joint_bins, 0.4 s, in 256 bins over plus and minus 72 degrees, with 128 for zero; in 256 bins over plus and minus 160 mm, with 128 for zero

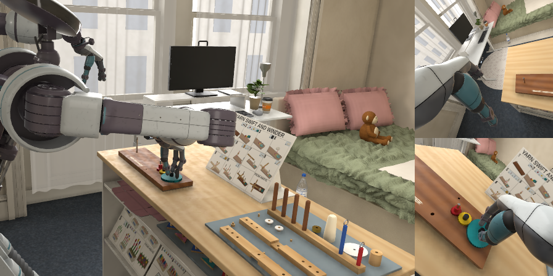R joints 106 20 -104 111 41 -74 90, 635 133 66, 0 0 -100, 97 22 0, 15, tips 21 40 154, 34 75 155, 9 76 155. L joints 71 119 -40 130 80 -67 61, 454 576 382, 0 0 -100, -82 -57 0, 119, tips 21 14 152, 30 -130 154, 6 -130 154. Torso joints 486. Base. Camera -233 -1396 755, 54 79 -29, 84 -54 7

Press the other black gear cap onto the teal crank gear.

128 129 129 129 128 128 128 29 128 130 128 128 127 128 128 126 128 128 128 128 128 128 128 128 255 128 128 128 128 128 128 128 128 128 128 128 128 128
